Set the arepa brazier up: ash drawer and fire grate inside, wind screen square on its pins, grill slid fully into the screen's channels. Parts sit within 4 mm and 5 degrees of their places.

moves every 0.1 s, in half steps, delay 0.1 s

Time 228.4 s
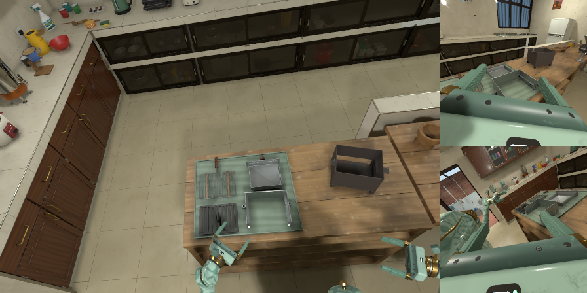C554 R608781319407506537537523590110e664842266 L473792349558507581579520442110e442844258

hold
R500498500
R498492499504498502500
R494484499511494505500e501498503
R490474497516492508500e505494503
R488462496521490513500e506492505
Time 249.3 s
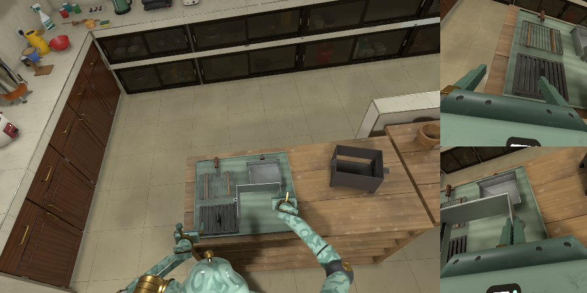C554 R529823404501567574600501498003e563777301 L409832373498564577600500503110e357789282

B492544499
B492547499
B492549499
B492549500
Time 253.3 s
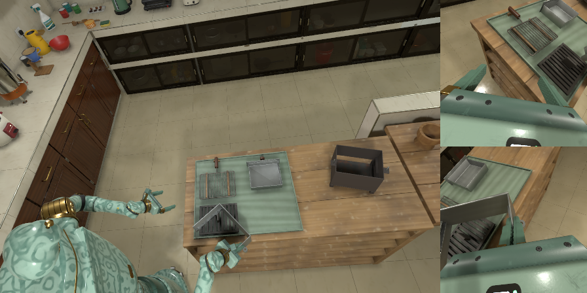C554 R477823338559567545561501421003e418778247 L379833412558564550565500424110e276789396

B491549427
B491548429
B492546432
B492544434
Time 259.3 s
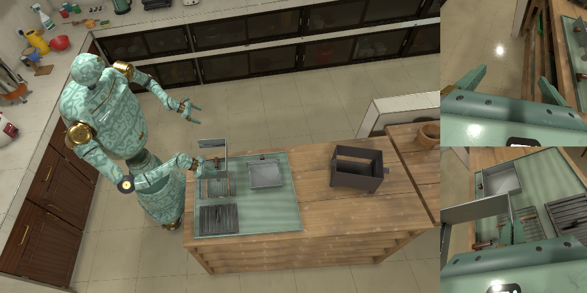C554 R445823440574567497496500400003e341778407 L417833559576564501501500400110e327789613

B499502496
B498506491
B497510486
B497513481
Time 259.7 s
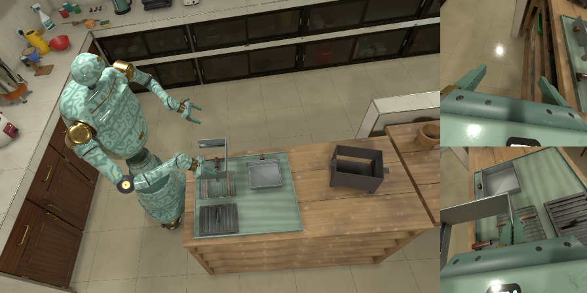C554 R444823439574567497495501400003e340778408 L417832559576564500500501400110e329789614

B496517475
B495521470
B495523466
B495526461
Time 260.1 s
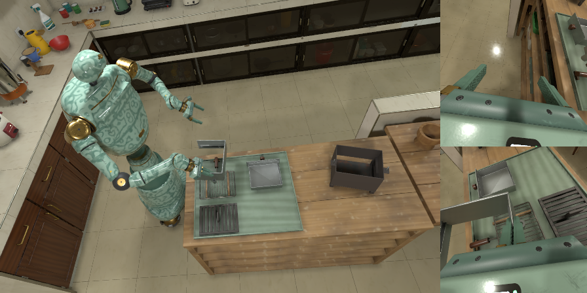C554 R439823436574567491488501401003e333778413 L421833558576564495493500400110e336789619

B494529456
B493533452
B492535449
B492538445
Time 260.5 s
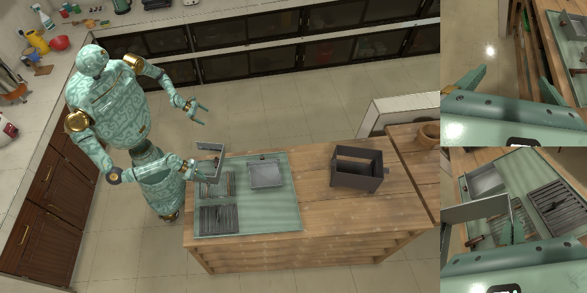C554 R430823432572567482475501403003e321778422 L427833555575564485480500402110e351789627

B492540441
B492543437
B492544435
B491546433
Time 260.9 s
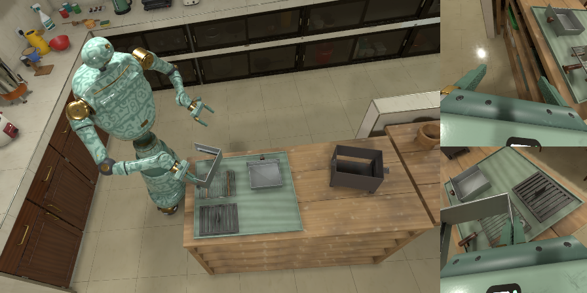C554 R416823428568567470458501409003e308778437 L435833550571564472463500407110e373789633

B491548430
B491548430
B491549428
B490550426
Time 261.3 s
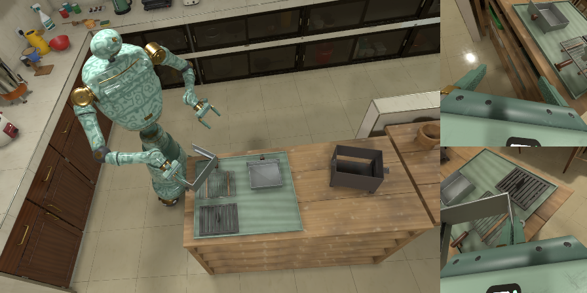C554 R397823427559567455439501421003e293778464 L444833541563564456443500418110e406789636

B490550426
B491551426
B491550427
B491550427
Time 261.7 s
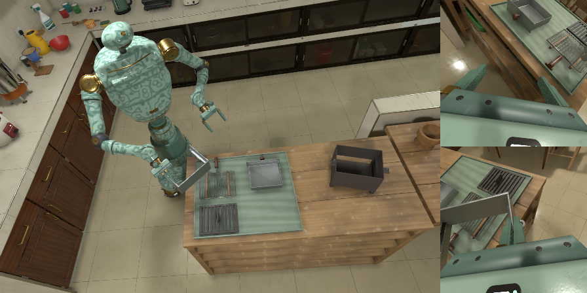C554 R381823429549567444424501435003e287778483 L449832532553564445428500431110e428789633

B491549428
B491548430
B491547431
B491546432
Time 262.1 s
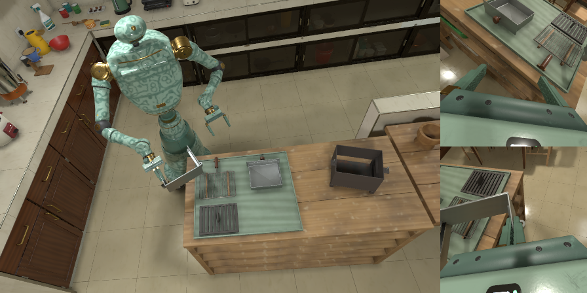C554 R365823435536567435412501452003e284778508 L453833520540564435415500448110e454789625

B491545434
B491542439
B492540441
B493538444
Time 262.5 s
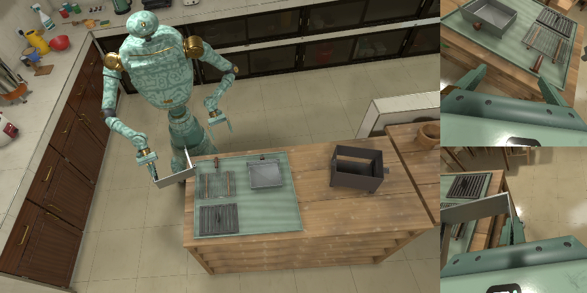C554 R351823443522567429404500470003e286778530 L455833510526564428406500466110e476789612

B493535449
B493533452
B494529457
B494526461
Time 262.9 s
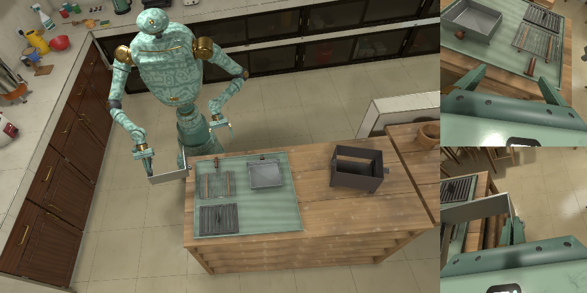C554 R342823452511567427401500486003e291778548 L455833501515565425402500481110e492789599

B495523466
B495520471
B496516476
B497513481
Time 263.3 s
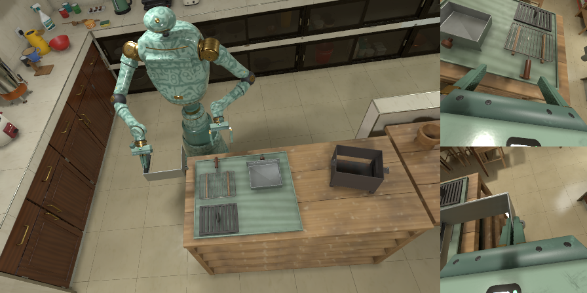C554 R336823458503567426400500496003e296778559 L453833496507564424400500491110e501789589

B498510486
B499506491
hold
B499504499
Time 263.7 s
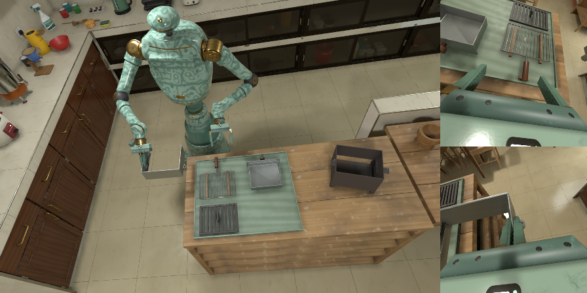C554 R334823461499567426400500501003e299778564 L453833493503564424400500496110e504789584

B497509500
B495515500
B494521500
B492528500
